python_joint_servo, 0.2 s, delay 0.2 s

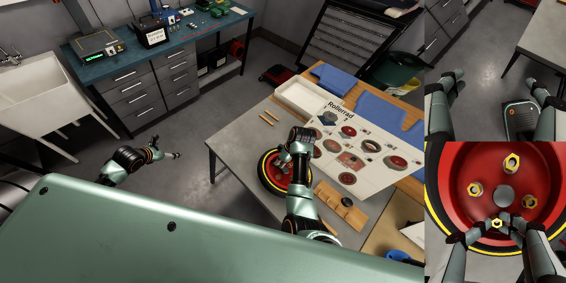R joints 13 -1 87 -1 -100 -158, 490 -228 87, 0 0 -100, -93 37 0, 10, tips 0 -13 146, 12 15 147, -12 12 147. L joints -32 35 127 21 -53 103, 402 301 151, 60 -11 -79, -18 -98 0, 107, tips 0 63 145, 12 -61 147, -12 -62 147. Torso joints 931. Base. Camera 118 17 797, 50 12 -86, 23 -97 0
right.servo_j([0.231, -0.025, 1.519, -0.024, -1.749, -2.764])
right.gripper.move(0.010)
right.move_thumb(0.000, -0.013, 0.146)
right.move_index(0.012, 0.015, 0.147)
right.move_middle(-0.012, 0.012, 0.147)
left.servo_j([-0.550, 0.607, 2.220, 0.375, -0.925, 1.791])
left.gripper.move(0.107)
left.move_thumb(0.000, 0.063, 0.145)
left.move_index(0.012, -0.061, 0.147)
left.move_middle(-0.012, -0.062, 0.147)
torso.move(0.931)
base.move(0.000, 0.000, 0.000)

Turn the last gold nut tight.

right.servo_j([0.226, -0.018, 1.524, -0.018, -1.751, -1.936])
right.gripper.move(0.000)
right.move_thumb(0.000, -0.007, 0.143)
right.move_index(0.012, 0.010, 0.145)
right.move_middle(-0.012, 0.006, 0.145)
left.servo_j([-0.550, 0.606, 2.220, 0.374, -0.927, 1.790])
left.move_middle(-0.012, -0.062, 0.146)
